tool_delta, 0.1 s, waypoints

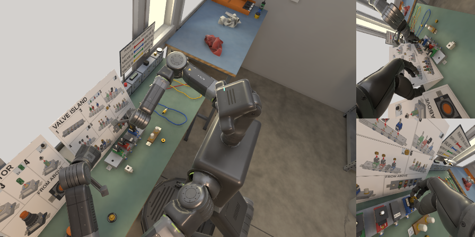R -73 963 648, 0 100 0, -30 0 95, 4, tips 7 43 119, 26 59 124, 3 64 126, -10 42 56, -22 42 51. L -213 847 379, -42 89 19, -41 0 -91, 38, tips 15 -20 124, 24 -73 126, 6 -74 126, -10 -40 66, -22 -39 59. Base. Camera 1065, 14 79 59, 99 -17 0

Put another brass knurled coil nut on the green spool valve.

R499501501500500499506t500496501i500503500m499503500r500500500l500500500 L500500500500500500492t500491498i500504499m500504498r500500498l500500500 B500500500
